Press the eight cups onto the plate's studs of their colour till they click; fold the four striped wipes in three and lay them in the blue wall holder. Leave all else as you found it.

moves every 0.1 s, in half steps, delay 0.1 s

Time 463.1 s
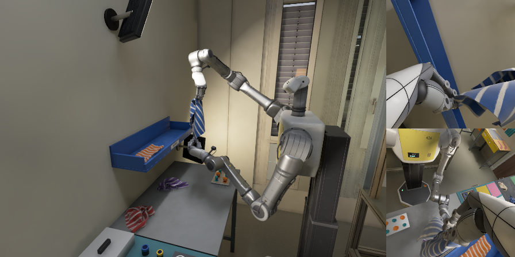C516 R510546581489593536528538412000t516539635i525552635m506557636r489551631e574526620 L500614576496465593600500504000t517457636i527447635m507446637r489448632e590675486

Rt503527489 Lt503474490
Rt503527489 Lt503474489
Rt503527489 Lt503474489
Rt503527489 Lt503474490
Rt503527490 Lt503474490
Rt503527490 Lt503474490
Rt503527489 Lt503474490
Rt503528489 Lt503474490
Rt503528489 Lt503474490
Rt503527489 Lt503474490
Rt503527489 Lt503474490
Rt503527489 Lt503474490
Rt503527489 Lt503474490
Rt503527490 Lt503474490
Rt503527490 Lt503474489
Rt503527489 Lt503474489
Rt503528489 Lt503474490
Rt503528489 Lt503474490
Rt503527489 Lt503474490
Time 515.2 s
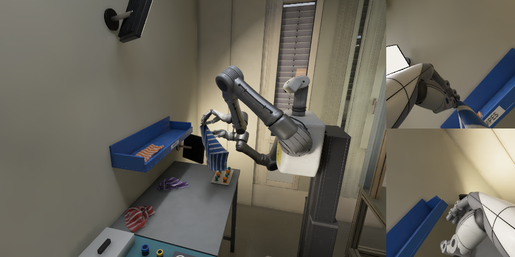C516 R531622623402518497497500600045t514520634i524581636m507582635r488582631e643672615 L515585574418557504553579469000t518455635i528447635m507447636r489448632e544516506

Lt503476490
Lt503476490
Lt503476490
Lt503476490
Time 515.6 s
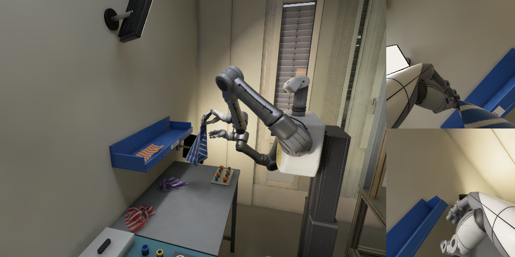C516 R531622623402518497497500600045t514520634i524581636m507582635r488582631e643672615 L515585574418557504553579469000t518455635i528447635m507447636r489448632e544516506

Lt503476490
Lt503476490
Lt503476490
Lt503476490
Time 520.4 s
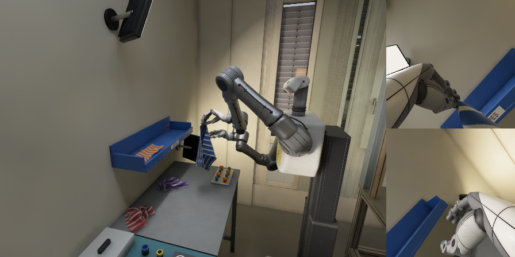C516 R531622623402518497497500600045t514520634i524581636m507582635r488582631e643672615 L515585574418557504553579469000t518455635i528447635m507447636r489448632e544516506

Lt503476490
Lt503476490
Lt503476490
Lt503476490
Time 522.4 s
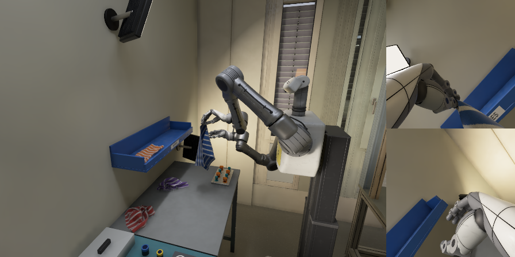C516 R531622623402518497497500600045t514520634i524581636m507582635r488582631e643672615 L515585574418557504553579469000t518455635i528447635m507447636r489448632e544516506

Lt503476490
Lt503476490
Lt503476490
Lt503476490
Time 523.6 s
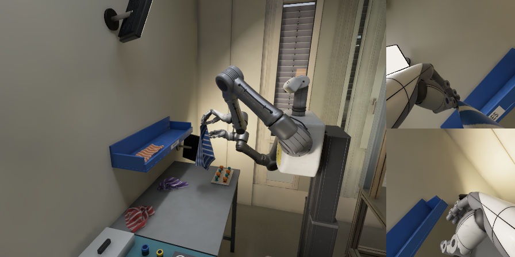C516 R531622623402518497497500600045t514520634i524581636m507582635r488582631e643672615 L515585574418557504553579469000t518455635i528447635m507447636r489448632e544516506

Lt503476490
R502498493501500502500 L499494496500498500500t503476490
R499494484 L492482494501494497500t503476490
R496490474 L481468494502488493500t503476490
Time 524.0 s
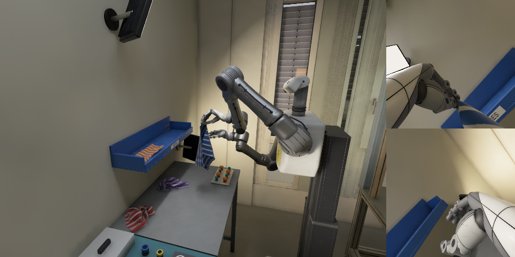C516 R531622623402517497497500600045t514520634i524581636m507582635r488582631e643672615 L514585574418557503554579470000t518455635i528447635m507447636r489448632e544516505

R490484463501500502500 L470456491501480489500t503476490e504480475
R488482458501502504500 L463448489502476487500t503476490e508478474
R487482456 L463444489501474485500t503476490e507480477
R490484457499502503500 L463442489503474484500t503476490e506484479
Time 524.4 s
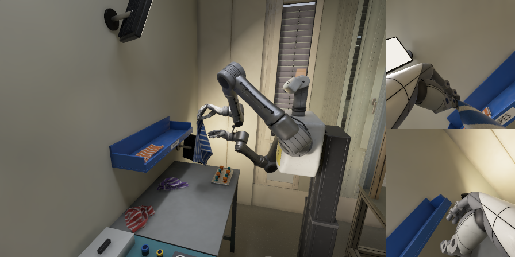C516 R528619616401516498498500600045t514520634i524581636m507582635r488582631e637673610 L508576572423564492564574479000t518454635i528447635m507447636r489448632e545512501

R490482457499502503500 L463442489502474487500t503476490
R488482458 L463444489502476487500t503476490
R488482458501500502500e461498477 L463444489504476486500t503476490
R487484456501502502500e461498477 L463442489506474485500t503476490
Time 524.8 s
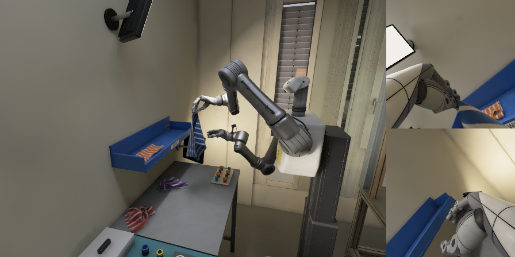C516 R526615607401515499499500600045t514520634i524581636m507582635r488582631e629674604 L500565570433572480574567493000t518454635i528446636m507447636r489448632e546509497

R487482456e458494482 L467442490506474485500t503476490
R486480458501502502500e453488497 L472442490506476485500t503476490e525484513
R486480458e449484506 L475440489508476485500t503476490e533480516
R487480460e450484502 L480438492510476486500t503476490e523490518
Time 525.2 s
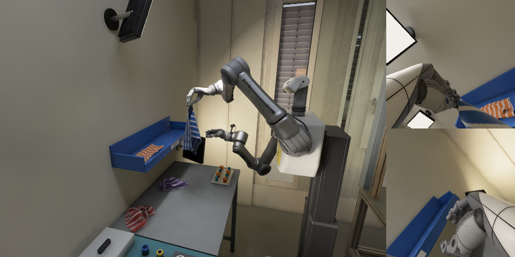C516 R523612599401513501501500600045t514520634i524581636m507582635r488582631e620673600 L493554568447580472581557510000t518454635i528446636m507447636r489448632e548506497

R486480458500502500500e448480502 L480440492510476486500t503476490e511500520
R486480458e449478504 L480444490510478486500t503476490e508504523
R487482462e456482496 L482452489510480486500t503476490e517500526
R490486470e465490484 L487458492507482489500t503476490e520500529
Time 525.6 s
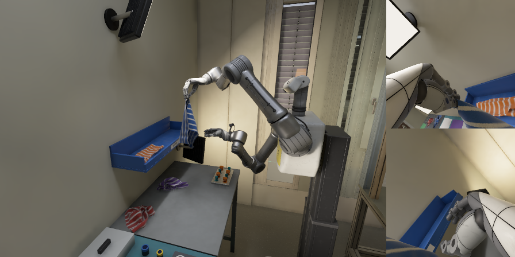C516 R520609591401513503503500600045t514520634i524581636m507582635r488582631e610669601 L489543567461587471584547528000t518454635i528446636m507448636r489448632e552505501

R494488477500500500500e475494483 L494466494506488494500t503476490e515504525
R499492484e484496489 L498478494503492497500t503476490e503506516
R499494492 L500488494502496499500t503476490
R501498496500500500500 Lt503476490
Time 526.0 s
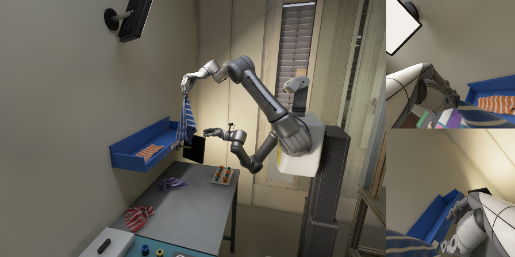C516 R518607587401513503503500600045t514520634i524581636m507582635r488582631e605668598 L487537566468590471583541537000t518454635i528446636m507448636r489448632e556505505

Lt503476490
Lt503476490
Lt503476490
Lt503476490
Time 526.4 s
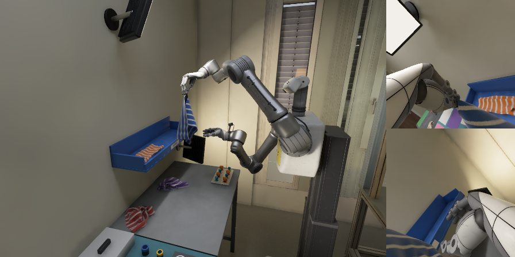C516 R518607587401513503503500600045t514520634i524581636m507582635r488582631e605668597 L487537566468590471583541537000t518454635i528446636m507448636r489448632e556505505

Lt503476490
L501498497t503476490
Lt503476490
Lt503476490
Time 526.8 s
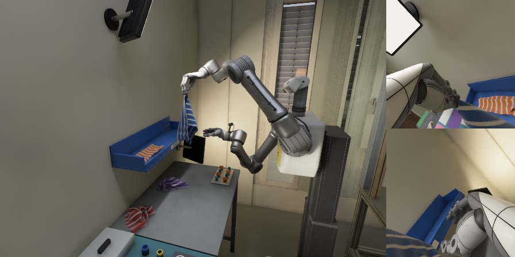C516 R518607587401513503503500600045t514520634i524581636m507582635r488582631e605668597 L487537566468590471583541537000t518454635i528446636m507448636r489448632e556505505

Lt503476490
Lt503476490
Lt503476490
Lt503476490
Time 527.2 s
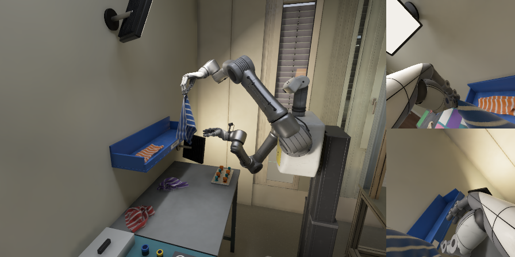C516 R518607587401513503503500600045t514520634i524581636m507582635r488582631e605668597 L487537566468590471583541537000t518454635i528446636m507448636r489448632e556505505

Lt503476490
Lt503476490
Lt503476490
Lt503476490
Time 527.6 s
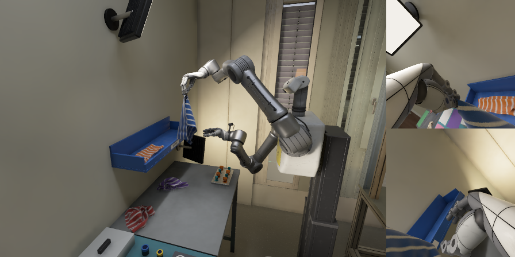C516 R518607587401513503503500600045t514520634i524581636m507582635r488582631e605668597 L487537566468590471583541537000t518454635i528446636m507448636r489448632e556505505

Lt503476490
Lt503476490
Lt503476490
Lt503476490
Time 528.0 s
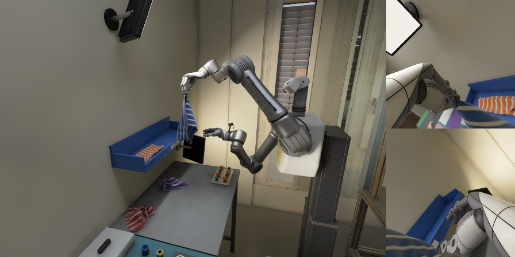C516 R518607587401513503503500600045t514520634i524581636m507582635r488582631e605668597 L487537566468590471583541537000t518454635i528446636m507448636r489448632e556505505

Lt503476490
Lt503476490
Lt503476490
Lt503476490
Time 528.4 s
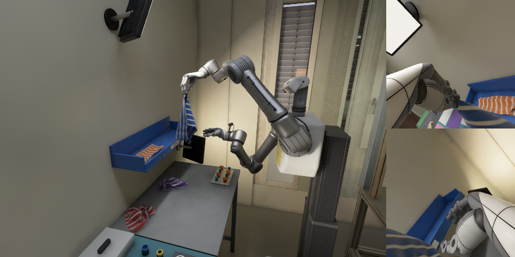C516 R518607587401513503503500600045t514520634i524581636m507582635r488582631e605668597 L487537566468590471583541537000t518454635i528446636m507448636r489448632e556505505

Lt503476490
Lt503476490
Lt503476490
Lt503476490
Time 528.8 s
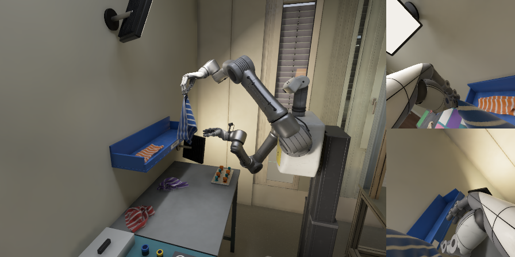C516 R518607587401513503503500600045t514520634i524581636m507582635r488582631e605668597 L487537566468590471583541537000t518454635i528446636m507448636r489448632e556505505

Lt503476490
Lt503476490
Lt503476490
Lt503476490
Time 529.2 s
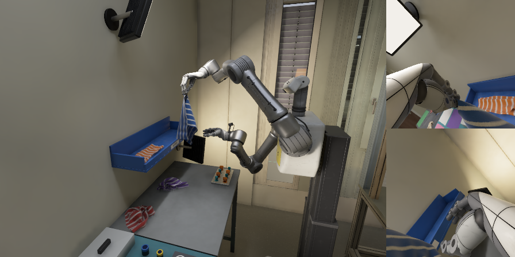C516 R518607587401513503503500600045t514520634i524581636m507582635r488582631e605668597 L487537566468590471583541537000t518454635i528446636m507448636r489448632e556505505

Lt503476490
Lt503476490
Lt503476490
Lt503476490
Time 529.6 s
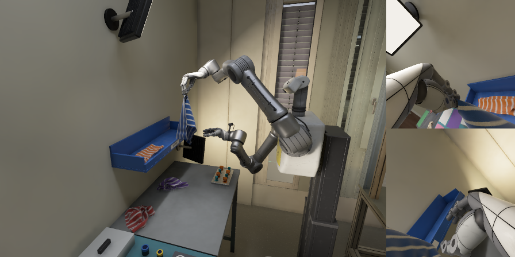C516 R518607587401513503503500600045t514520634i524581636m507582635r488582631e605668597 L487537566468590471583541537000t518454635i528446636m507448636r489448632e556505505

Lt503476490
Lt503476490
Lt503476490
Lt503476490
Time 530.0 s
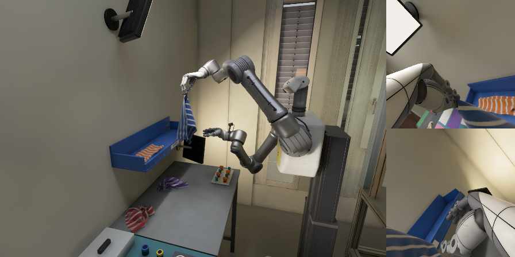C516 R518607587401513503503500600045t514520634i524581636m507582635r488582631e605668597 L487537566468590471583541537000t518454635i528446636m507448636r489448632e556505505

Lt503476490
Lt503476490
Lt503476490
Lt503476490
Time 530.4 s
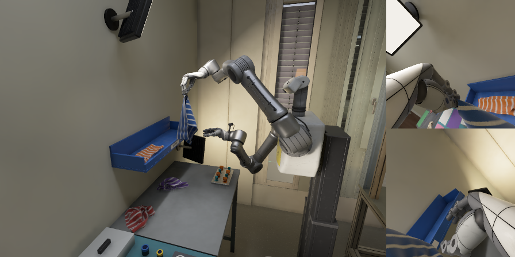C516 R518607587401513503503500600045t514520634i524581636m507582635r488582631e605668597 L487537566468590471583541537000t518454635i528446636m507448636r489448632e556505505

Lt503476490
R501498497t500502500i500498500m500499500r500499500 Lt503476490
R497496486500502500500i500499500m500499500r500497500 Lt503476490
R495496472501502502500t501508499i500496499m500498499 Lt503476490
R491496453501504504500t500502500i500498500m500498500 Lt503476490
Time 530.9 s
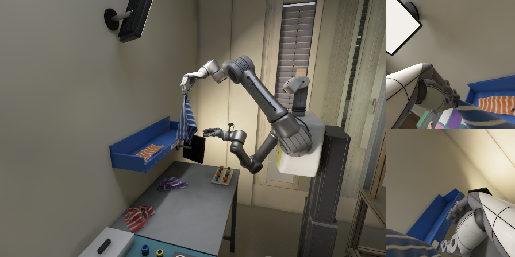C516 R518607587401513503503500600042t514522634i524580636m507581635r488581631e604668597 L487537566468590471583541537000t518454635i528446636m507448636r489448632e556505505

R489496441501506504500t500504500i500497500r500499500e472492461 Lt503476490
R486494433499506504500t500498501i500501501m500500501e468490456 Lt503476490
R486494433499504504500i500501500m500499500e470490453 Lt503476490
R482492434499504504500e470488453 Lt503476490
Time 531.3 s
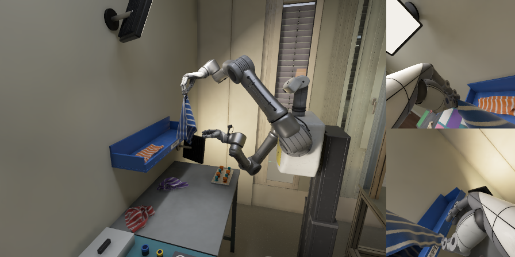C516 R516606576401511507507500600036t514526634i524577636m507579635r488579631e599667588 L487537566468590471583541537000t518454635i528446636m507448636r489448632e556504505

R478486440502504506500t500499500e465482457 Lt503476490
R473482444502504506500e456474470 Lt503476490
R469482451501504504500e448464488 Lt503476490
R466486467499504504500e448462507 Lt503476490
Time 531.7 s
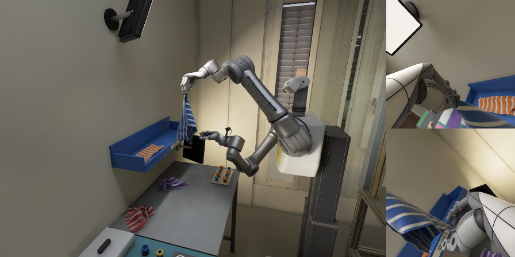C516 R511604564401507511511500599038t514524634i524578635m507578635r488579631e592663579 L487537566468590471583541537000t518454635i528446636m507448636r489448632e556505505

R464492487e462470513 Lt503476490
R464498499e478482509 Lt503476490
R465498503e485488505 Lt503476490
R465500503 Lt503476490
